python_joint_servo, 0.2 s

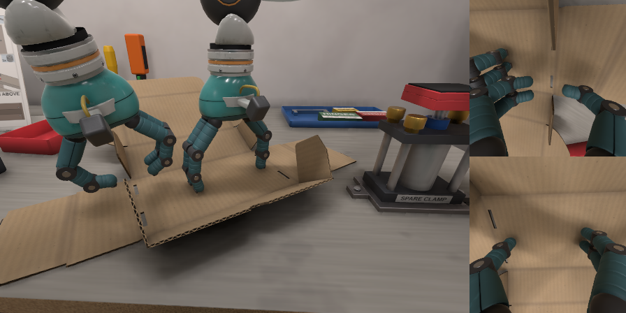R joints 100 56 -92 100 91 -69 -32, 483 -149 18, 0 1 -100, -13 99 1, 103, tips 0 -60 145, 12 59 146, -12 60 147. L joints 102 41 -89 99 80 -61 -2, 495 -7 31, 18 -19 -96, -6 98 -20, 40, tips 0 29 130, 12 -28 131, -12 -28 131. Torso joints 448. Base. Head -22 27. Camera 189 -35 199, 83 -34 -45, -38 -92 0
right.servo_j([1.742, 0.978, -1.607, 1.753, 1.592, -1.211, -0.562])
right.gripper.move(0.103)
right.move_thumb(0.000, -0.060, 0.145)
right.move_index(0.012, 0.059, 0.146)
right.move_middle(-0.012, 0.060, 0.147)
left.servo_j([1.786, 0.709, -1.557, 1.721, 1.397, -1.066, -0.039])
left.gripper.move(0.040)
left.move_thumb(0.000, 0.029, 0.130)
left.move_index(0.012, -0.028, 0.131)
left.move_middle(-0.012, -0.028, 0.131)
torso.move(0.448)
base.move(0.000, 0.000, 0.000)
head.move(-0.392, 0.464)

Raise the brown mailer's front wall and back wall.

right.servo_j([1.731, 0.969, -1.617, 1.745, 1.582, -1.204, -0.560])
right.gripper.move(0.088)
right.move_thumb(0.000, -0.053, 0.146)
right.move_index(0.012, 0.055, 0.147)
right.move_middle(-0.012, 0.055, 0.148)
left.servo_j([1.837, 0.757, -1.526, 1.740, 1.507, -1.093, -0.081])
left.move_thumb(0.000, 0.029, 0.129)
left.move_index(0.012, -0.028, 0.130)
left.move_middle(-0.012, -0.028, 0.130)
torso.move(0.447)
